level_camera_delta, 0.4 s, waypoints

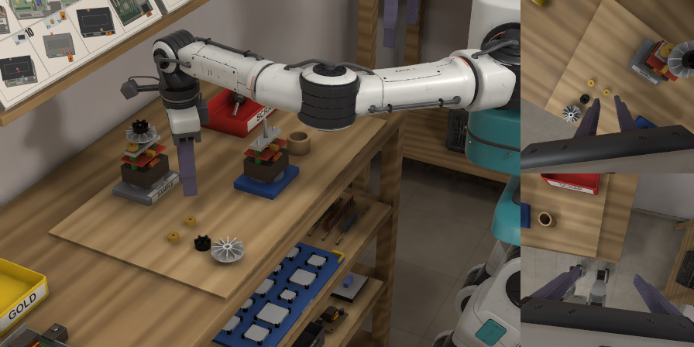R 283 749 1736, 0 100 0, 46 0 89, 128. L -152 855 1315, 1 100 0, -20 0 98, 34. Base. Camera 955, -1 54 84, 100 3 0

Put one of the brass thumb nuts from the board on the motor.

R500501500 L498576498500487501500 B500500500
